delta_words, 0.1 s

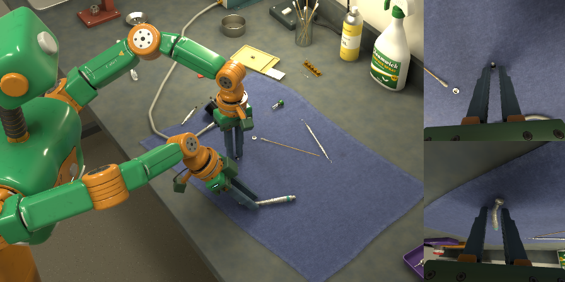R 44 1198 1018, 62 78 1, -3 1 100, 20. L 8 1201 1170, 2 100 -5, -89 -1 -46, 13. Camera 1215, -3 70 71, 100 4 0

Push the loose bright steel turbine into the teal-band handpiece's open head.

R right 0 close 20 L down 1 tipaway 0 close 6
